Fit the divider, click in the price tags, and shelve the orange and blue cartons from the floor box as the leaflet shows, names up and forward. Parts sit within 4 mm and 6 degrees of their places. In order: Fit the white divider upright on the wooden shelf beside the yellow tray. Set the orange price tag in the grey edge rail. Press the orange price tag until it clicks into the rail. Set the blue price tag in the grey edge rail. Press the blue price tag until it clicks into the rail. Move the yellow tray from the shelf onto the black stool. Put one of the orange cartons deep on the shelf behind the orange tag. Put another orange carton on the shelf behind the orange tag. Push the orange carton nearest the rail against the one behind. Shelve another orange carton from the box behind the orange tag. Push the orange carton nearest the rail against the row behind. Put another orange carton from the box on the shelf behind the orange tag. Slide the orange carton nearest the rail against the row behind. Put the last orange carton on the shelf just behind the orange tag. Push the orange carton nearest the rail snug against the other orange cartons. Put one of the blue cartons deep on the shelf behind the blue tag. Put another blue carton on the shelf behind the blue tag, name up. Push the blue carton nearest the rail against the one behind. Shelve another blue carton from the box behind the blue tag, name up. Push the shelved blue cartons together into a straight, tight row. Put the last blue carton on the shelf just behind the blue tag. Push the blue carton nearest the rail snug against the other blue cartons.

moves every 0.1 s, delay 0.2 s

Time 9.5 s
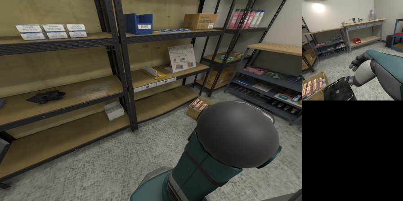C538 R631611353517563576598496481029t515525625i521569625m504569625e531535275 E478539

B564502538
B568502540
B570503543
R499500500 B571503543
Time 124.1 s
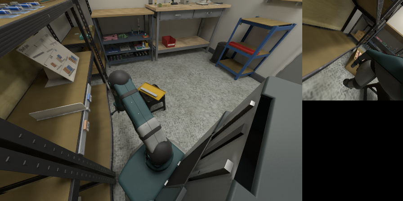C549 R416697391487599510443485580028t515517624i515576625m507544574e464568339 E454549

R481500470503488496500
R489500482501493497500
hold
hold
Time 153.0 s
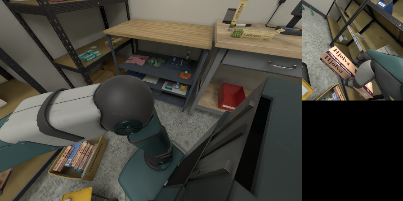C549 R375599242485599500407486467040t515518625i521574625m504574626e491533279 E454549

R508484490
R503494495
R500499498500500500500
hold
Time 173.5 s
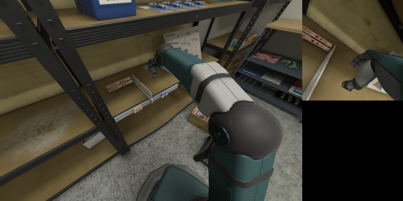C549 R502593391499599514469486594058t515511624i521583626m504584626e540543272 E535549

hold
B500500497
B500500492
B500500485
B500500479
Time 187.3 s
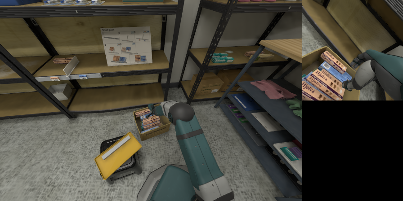C549 R500706392499599514467486593058t515511624i521583626m504584626e529588308 E535549

R499533500
R499518500501500500500
R500506500
hold
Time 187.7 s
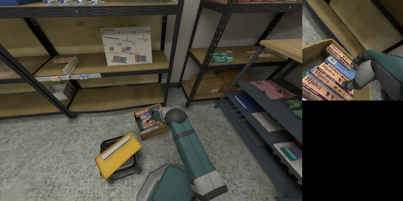C549 R499721393499599515466486593058t515511624i521583626m504584626e528600311 E535549

hold
hold
R500511502495500498500t500501500m500499500
R500524504489500497500i500499500
R501532506486500496500
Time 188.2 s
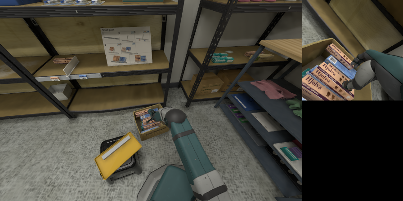C549 R499721393500599514466487593058t515511624i521583626m504584626e527602311 E535549

R501532506486500496500
R501529504488500496500
R501524503492500498500
R500519502496500499500
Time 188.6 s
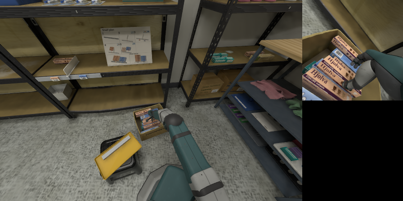C549 R500734394506600494467508594056t515511624i521583626m504583626e528619312 E535549

R500517501
R500515500
R500514500
R500508500
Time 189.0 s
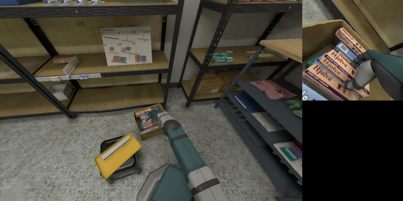C549 R500743394508599488467514593056t515511624i521583626m504583626e528629312 E535549

R500503500
hold
Rt500505500i500495500m500494500
hold
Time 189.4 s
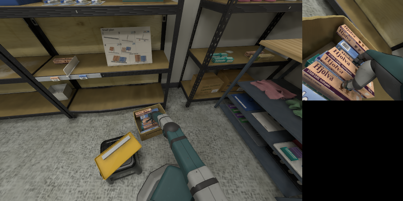C549 R500746394508599488467514593056t515511624i521583626m504583626e528632311 E535549

R500500500i500495500m500494499
Rt500504500i500495500m500494499
Rt500504500i501495500m500494500
Rt500504500i501494500m500498500
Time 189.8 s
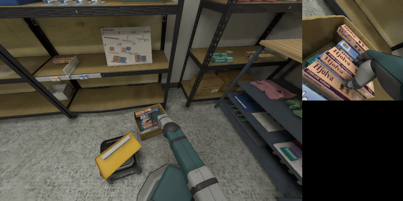C549 R500746394508599488467514593045t515516624i521577626m504576625e528632311 E535549

Rt500501500i500499500
Rt500506499i500497499m500498499
Rt501511498i499494499m500496499
Rt501514498i500492499
Ri500492499m500495499
Rt501514498i500490498m500493499
Rt501513498
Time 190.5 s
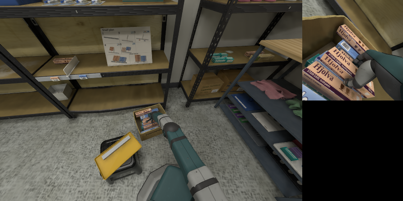C549 R500746395508599488467514593040t515518624i521573625m504574626e528632311 E535549

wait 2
R500489500
R500477500
R500464501
R500457500
R499449499
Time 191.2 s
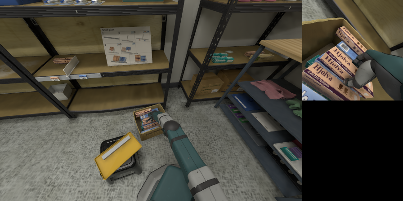C549 R500738394507599489467513593040t515518625i521573625m504574626e528622312 E535549

R499446497500500500500
R497445492501499500500
R496446486502499501500
R495447482502499501500
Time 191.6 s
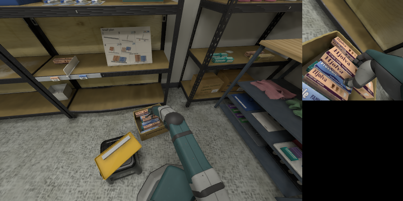C549 R500719393507599489467513593040t515518625i521573625m504573626e528600311 E535549

R494448481503498501500
R494448481503498501500
R494448481502498501500
R493448481502498501500
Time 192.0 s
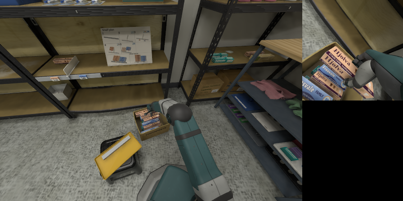C549 R497696386506600494464507593040t515518625i521573625m504573626e528577303 E535549

R493448481503498501500
R494448481503498501500
R494448480502498501500
R494448480502498502500
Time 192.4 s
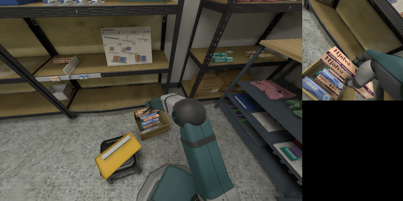C549 R494672377504600500461502592040t515518625i521573625m504573626e530559290 E535549

R494448481503498502500
R493449481503498502500
R493449481502498501500
R494448480502498501500
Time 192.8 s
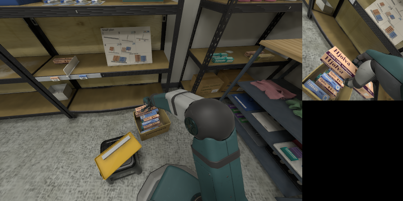C549 R492650369501600505459496591040t515518625i521573625m504573626e534546276 E535549

R494448480502498502500
R493448481503498502500
R493449481503497502500
R494449481503497501500
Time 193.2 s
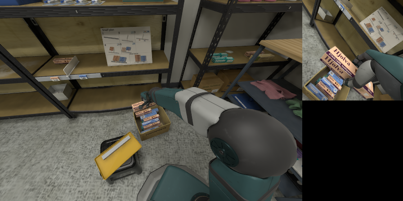C549 R490630362499600508456492590040t516518625i521573625m504573626e539537260 E535549

R494450481502498501500
R495457484502498502500
R496466487
R497481493
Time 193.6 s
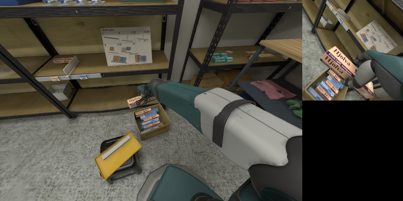C549 R487607353496599513453487587040t516518625i521573625m504573626e544533247 E535549

hold
hold
R500500499
hold
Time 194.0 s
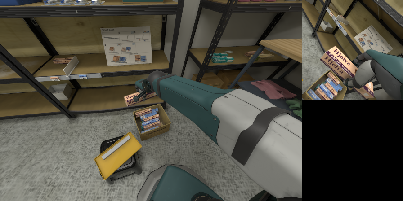C549 R486603351495599513453487587040t516518625i521573625m504573626e545533245 E535549

B498500498
Rt500514498i499492499m501494498 B495500494
B490500490
B486500486
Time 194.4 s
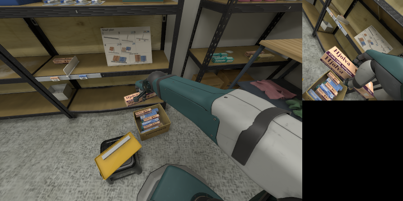C549 R486603351495599513453487587040t516518625i521573625m504573626e545532244 E535549

B482500482
B479500478
R501499500 B475501473
B471501469
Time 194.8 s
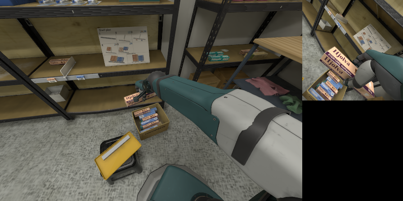C549 R486603351495599513453487587040t515518625i521573626m504573625e545532245 E535549

B467501467
B464501464
B460501459
B457502455
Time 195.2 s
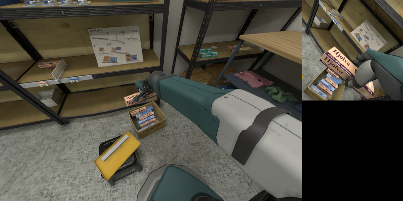C549 R486603351496599513453487587040t515518625i521573626m504573625e545532245 E535549

R500499500 B453502452
B450502449
B447503447
R501499500 B445503442
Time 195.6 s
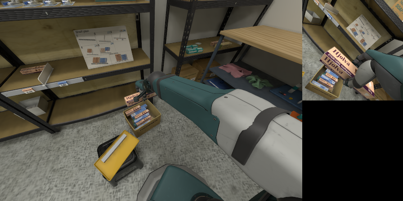C549 R486603351496599513453487587040t515518625i521573626m504573625e544533243 E535549

B443503441
B440504439
B437504435
B434504434
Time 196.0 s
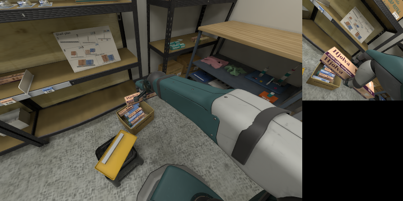C549 R486603351496599513453487587040t515518625i521573626m504573625e543533242 E535549

B432504432
B431505429
B430505427
B428505427
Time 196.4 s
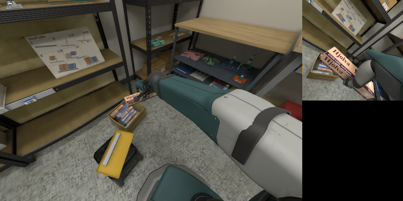C549 R486603351496599513453487587040t515518625i521573626m504573625e543533242 E535549

B427505426
B425506424
B424506423
R501499500 B424506423
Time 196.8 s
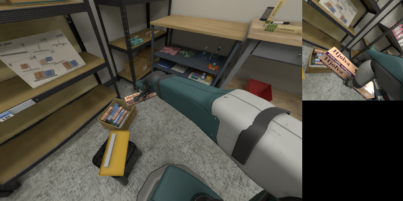C549 R486603351496599513453487587040t515518625i521573626m504573625e545533245 E535549

B424506423
B424506423
B423506422
B424506423
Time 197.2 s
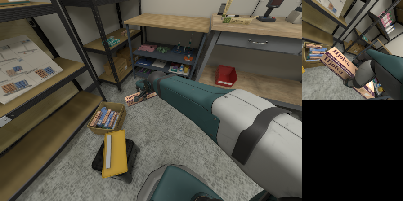C549 R487603351496599513453487587040t515518625i521573626m504573625e545533245 E535549

B424506423
B425506424
B425506424
B427506426
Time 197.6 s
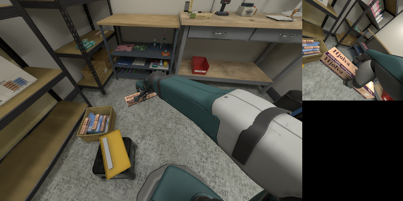C549 R487603351496599513453487587040t515518625i521573626m504573625e545533245 E535549

B428506428
B429506430
B430505433
B433505435
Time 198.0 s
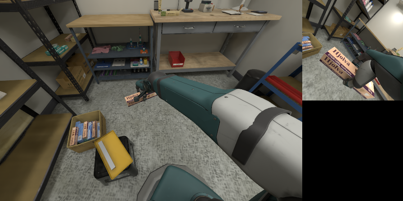C549 R487603351496599513453487587040t515518625i521573626m504573625e543533242 E535549

R500500500 B435505436
B437504439
B439504443
R500499500 B442504445
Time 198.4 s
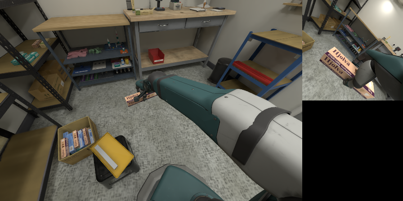C549 R487603351496599513453487587040t515518625i521573626m504573625e545533245 E535549

B445503448
B447503452
B450502454
B453502456
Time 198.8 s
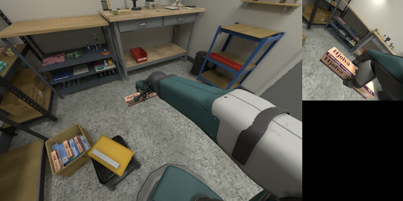C549 R486603351496599513453487587040t515518625i521573626m504573625e545532245 E535549

B457502460
R500499500 B460501463
B463501467
B466501469
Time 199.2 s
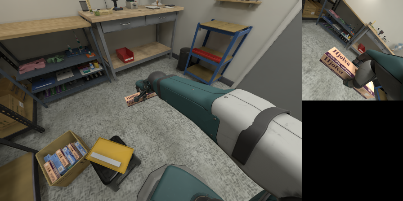C549 R486603351496599513453487587040t515518625i521573626m504573625e544533243 E535549

B470501472
B474500478
B478500482
B482500484
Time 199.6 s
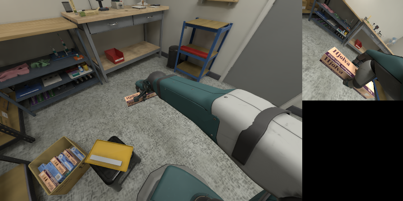C549 R486603351496599513453487587040t515518625i521573626m504573625e544532244 E535549

R500499500 B486500485
B489500489
B493500492
hold
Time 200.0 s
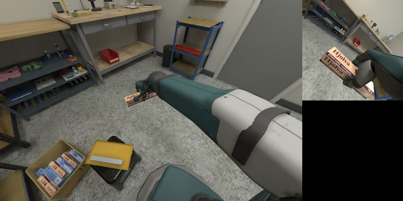C549 R486603351496599513453487587040t515518625i521573626m504573625e545532245 E535549

R500500500 B500500500
B500500505
B500500512
B500500519
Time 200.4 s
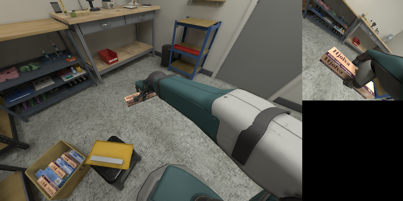C549 R486603351495599513453487587040t515518625i521573626m504573625e545532245 E535549

B500500526
B500500531
R499499500 B500500537
B500500542
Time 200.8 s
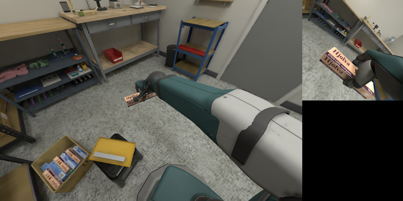C549 R486603351495599513453487587040t515518625i521573626m504573625e545532245 E535549

B500500548
R500499499 B500500553
R500499499501499500500 B500500558
B499500562
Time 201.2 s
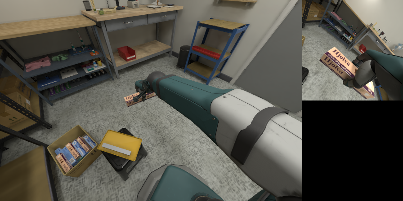C549 R486603351495599513452487587040t515518625i521573626m504573625e544533245 E535549

R500499500500500500500 B499500566
B500500570
B500500574
R500499499 B500500576
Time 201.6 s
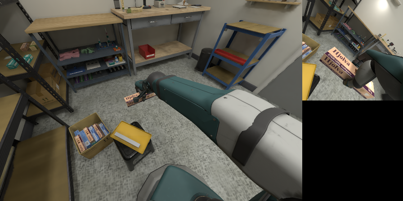C549 R486603351495599513452486587040t515518625i521573626m504573625e544532245 E535549

B499500579
B500500581
B500500583
R500499500 B500500585
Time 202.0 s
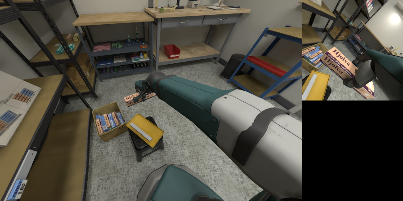C549 R486603351495599513452486587040t515518625i521573626m504573625e544532245 E535549

B499500586
B499500587
B499500587
B500500587
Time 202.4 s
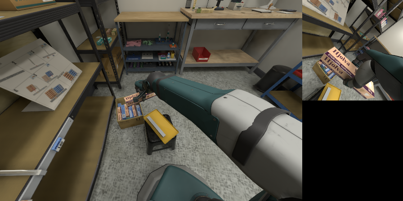C549 R486603351495599513452486587040t515518625i521573626m504573625e544532245 E535549

B500500586
B500500585
B499500584
B500500582
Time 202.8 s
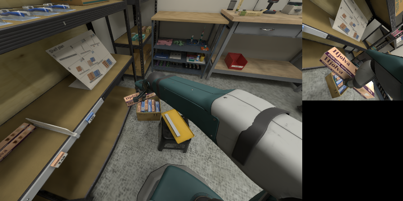C549 R486603351495599513452486587040t515518625i521573626m504573625e544532245 E535549

B500500579
B500500576
B499500573
B499500570
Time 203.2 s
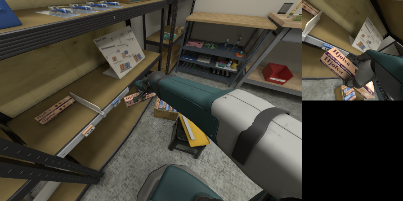C549 R486603351495599513452486587040t515518625i521573626m504573625e544532245 E535549

B500500566
B500500562
B500500557
R500499500 B500500553
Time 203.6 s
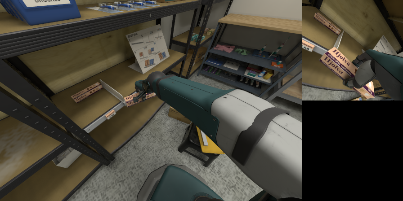C549 R486603351495599513452486587040t515518625i521573626m504573625e544532245 E535549

B500500548
B500500543
B500500537
B500500532
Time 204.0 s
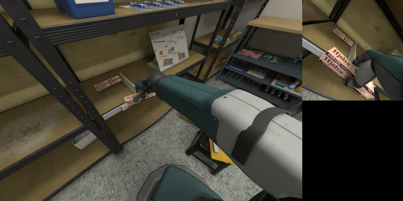C549 R486603351496599513452486587040t515518625i521573626m504573625e544532245 E535549

R501499500 B499500526
B499500520
B500500514
R501500500 B500500508
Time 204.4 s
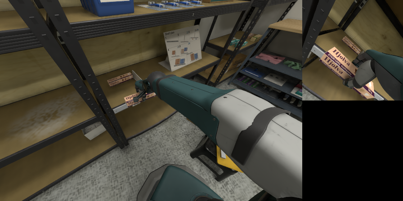C549 R486603351496599513452486587040t515518625i521573626m504573625e545532245 E535549

hold
hold
hold
R493502512
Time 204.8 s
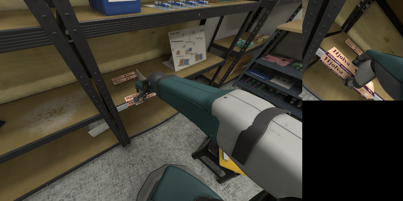C549 R486603351496599513452486587040t515518625i521573626m504573625e545532245 E535549

R484504526500499499500
R477507538500498499500
R475507542
R474508544501499500500
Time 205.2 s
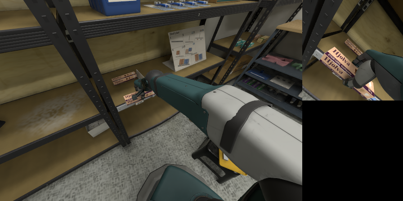C549 R480605361497599513451487586040t515518625i521573626m504573625e539535255 E535549

R473508544501498499500
R473508545501498499500
R474509544
R476509539501499500500
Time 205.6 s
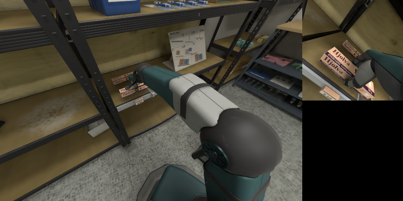C549 R469608380498599513449488585040t515518625i521573626m504573625e529546273 E535549

R479510533
R484511527501499500500
R488512520
R493513511
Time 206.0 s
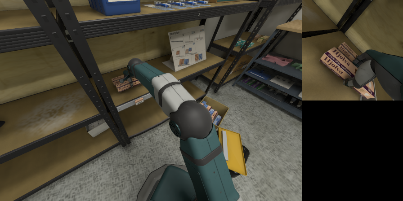C549 R460613394498599513447488584040t515518625i521573626m504573625e522561287 E535549

R497512504t500511498i500495499m500496499
R500507501t500504500i500498500m500499500
Rt500499500i500501500m500501500
Rt500497500i500503500m500503500
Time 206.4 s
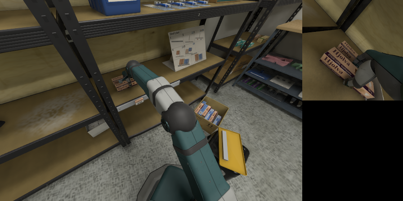C549 R458618398498599513447488584040t515517625i521573626m504573626e520565290 E535549

Rt500495500i500505500m500505500
Rt500492499i500510499m500509499
Rt500495500i500507500m500507500
Rt500498500m500504500
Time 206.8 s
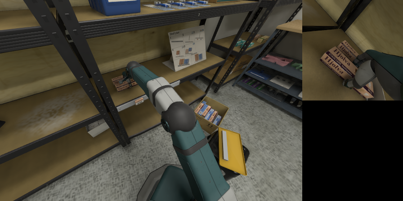C549 R458618398498599514447488584049t515514625i521577626m504577626e520565290 E535549

Rt500501500
hold
Ri500499500
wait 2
R501496499506501504500
R501492499511501508500
